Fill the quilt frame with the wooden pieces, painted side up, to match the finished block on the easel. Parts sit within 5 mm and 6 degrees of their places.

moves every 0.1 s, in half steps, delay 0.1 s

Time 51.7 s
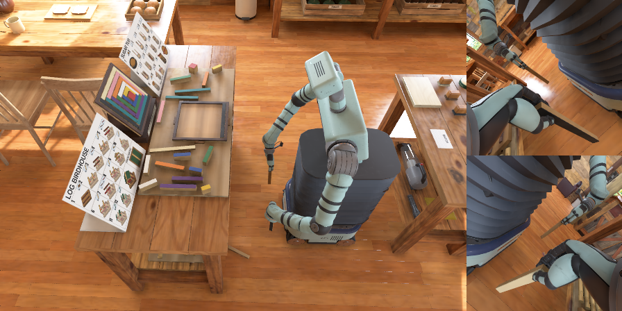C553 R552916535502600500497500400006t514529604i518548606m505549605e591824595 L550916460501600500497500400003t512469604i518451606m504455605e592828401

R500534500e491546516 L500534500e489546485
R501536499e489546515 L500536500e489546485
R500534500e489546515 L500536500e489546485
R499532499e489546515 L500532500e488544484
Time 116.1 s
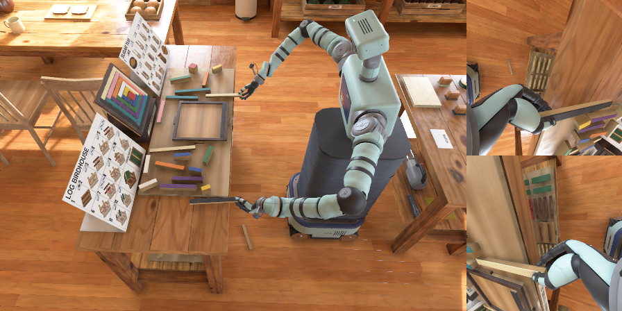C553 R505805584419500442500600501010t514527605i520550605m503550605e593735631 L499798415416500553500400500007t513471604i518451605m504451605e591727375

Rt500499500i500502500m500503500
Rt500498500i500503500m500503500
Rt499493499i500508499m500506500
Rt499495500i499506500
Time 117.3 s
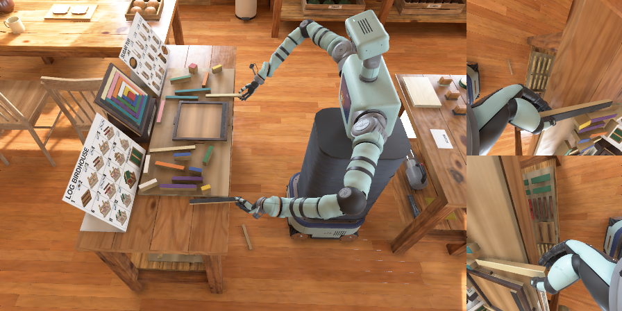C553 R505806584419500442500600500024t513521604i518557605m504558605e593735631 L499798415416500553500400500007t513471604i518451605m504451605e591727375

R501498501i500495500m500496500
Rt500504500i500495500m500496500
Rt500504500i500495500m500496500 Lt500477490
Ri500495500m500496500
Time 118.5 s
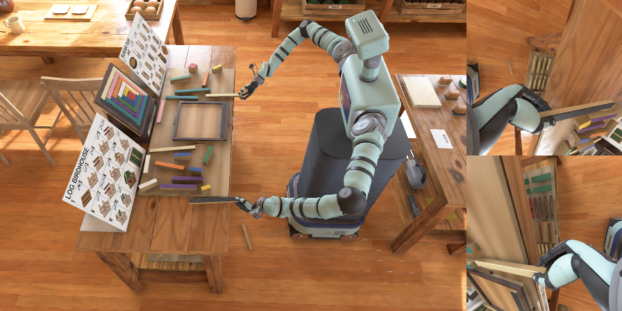C553 R504806584419500441500600500008t513529604i520548605m503550605e593735630 L499798415416500553500400500007t513471604i518451605m504451605e591727375

R501472501t503523490
R500460500
R501454499
R503454500
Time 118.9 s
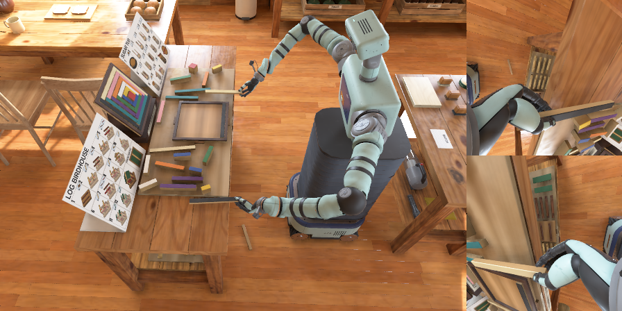C553 R504799584419500441500600500008t513529604i520548605m503550605e593730631 L499798415415500553500400500007t513471604i518451605m504451605e591727375

R503470500
hold
hold
hold
R511490499500508500500 L513486501501492501500
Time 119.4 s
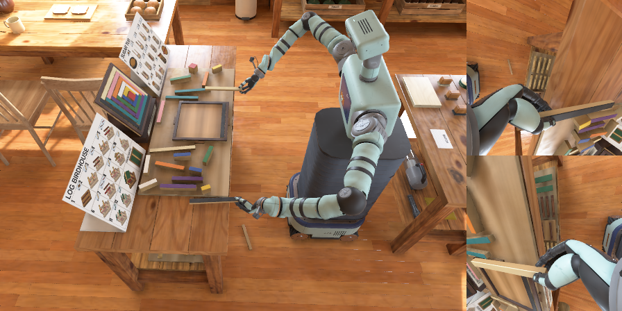C553 R504795584419500441500600500008t513529604i520548605m503550605e593725631 L499798415416500553500400500007t513471604i518451605m504451605e591727375

R524482497500518500500 L528472502501484501500
R542468492499530499500 L548454503501474499500
R555456493496540496500t504523490m501492496 L560438506505464494500
R556448495487542491500 L561430510516460488500
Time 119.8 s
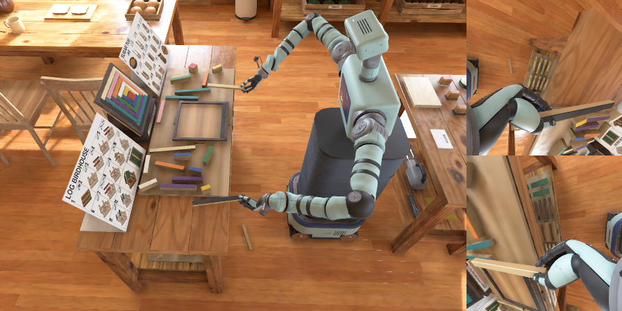C553 R509791584412501452501600500008t513529604i520548605m503550605e602729635 L505793415410501543499400499007t513471604i518451605m504451605e600728372

R552444490478540485500 L557432514525462482500
R548446486469536477500 L550440516533468476500
R543448485462532473500 L546444518540470471500
R542450484460530472500 L542450519542470468500
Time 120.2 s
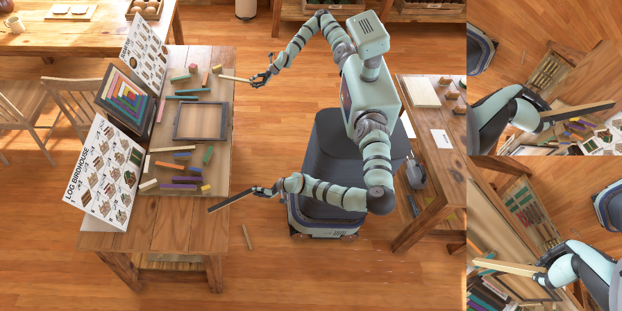C553 R520780583402507481510598483008t513529604i520548605m504550605e610723637 L517779416402509517487403481007t512471604i518451605m504451605e609716370

R539456484459528471500 L539458519542470468500
R532462483458528472500 L533464520541470470500
R526468483458528472500 L526468521542470468500
R523472483458528469500 L524476524544472470500
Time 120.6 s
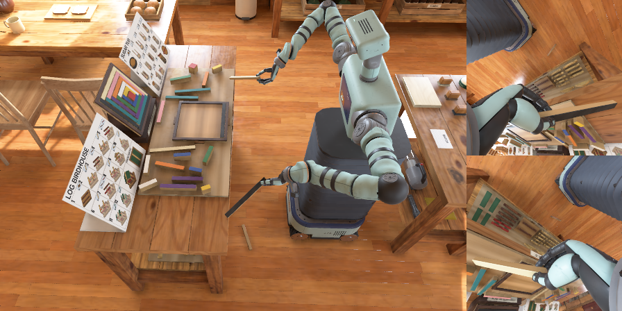C553 R529772580403524498522584451008t513529604i520548605m504550605e614713636 L526771420405531500474419448007t512471604i518451605m504450605e613703373

R523474483458530469500 L522484526543472471500
R523486481458530472500 L521504530542470468500
R520500478458528472500 L517524535542470468500
R516518474459528471500 L516538536541470470500
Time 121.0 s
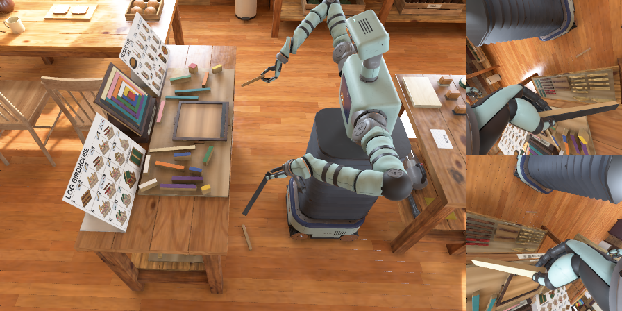C553 R534768576412546508523558422008t513529604i520548605m504550605e616708636 L531769426416554493472447420007t512471604i518451605m504450605e614701373

R513534471459528471500 L516548539541472470500
R513544471460528472500 L515558540537474474500
R514550472462528473500 L515566540530478479500
R516558471466524478500 L515576540523484483500
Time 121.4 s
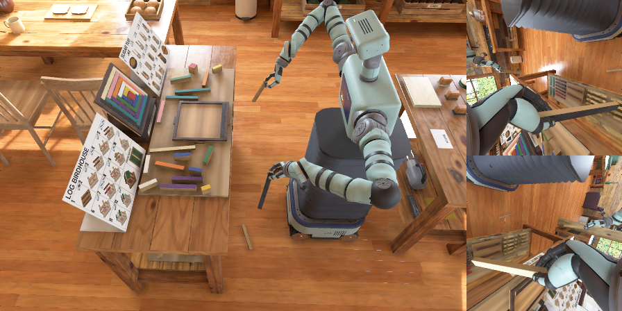C553 R537776570426567508513526404008t513529604i520548605m504550605e613713636 L535781434432573495484479404008t512471604i518451605m504450605e609712371

R516568471471518482500 L516586539515490489500
R513580471480512487500 L514594538510494492500
R513590471488508492500t504524489i496484493 L514596538508494494500t503478491
R513594471491508495500 L516596539507494495500
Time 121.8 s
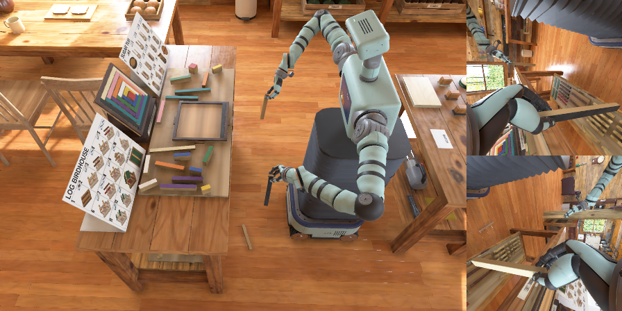C553 R540792563438578502501503400008t513529604i520548605m504550605e609728637 L538801443440580500491493401008t512471604i518451605m504450605e603731371

R514596472491506495500 L517596537506496497500
R517596472494504495500t504523490i504485494m500495497 L522594539
R518596471497504497500 L524594538500498500500
R521596471499502499500t501522491i503483494m500495498 L524594538
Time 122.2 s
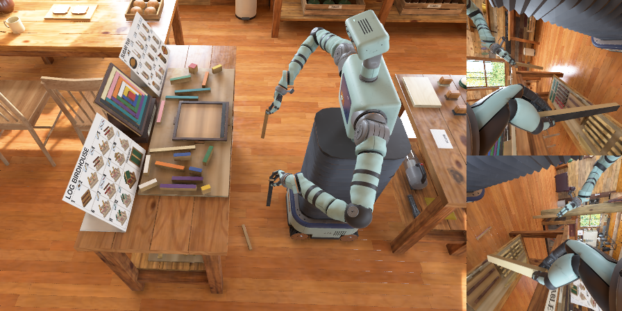C553 R543814557441581500496497400006t516530604i514550605m504548604e610751633 L542823452443582502494498400008t512471604i518451605m504450605e604755376

R524594471i499482492 L527594538
R525594469 L527594538
R525594469 L527594538
R527594470 L527594538
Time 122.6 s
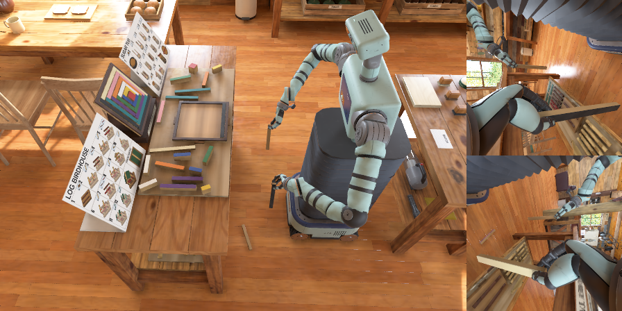C553 R547837550442581499495496400007t515529604i516549606m504548604e614769625 L547845460443582501495498400008t512471604i518451605m504450605e609774386

R526594472t500523490i502483493 L526592540
R524594471 L527594538
R524592471 L526592537
R525594469 L526588537
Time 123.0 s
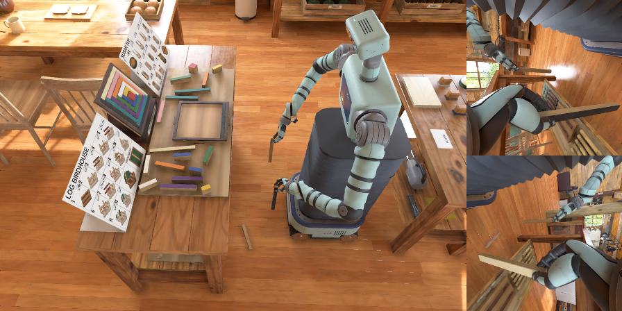C553 R552859543442581499495496400007t515529604i518549606m504549604e617783613 L553867469443582501495498400008t512471604i518451605m504450605e611787399

R525592469 L523580534
R526588472 L517558526
R522578476 L511534515t504478491m500509496
R516558482 L507516507
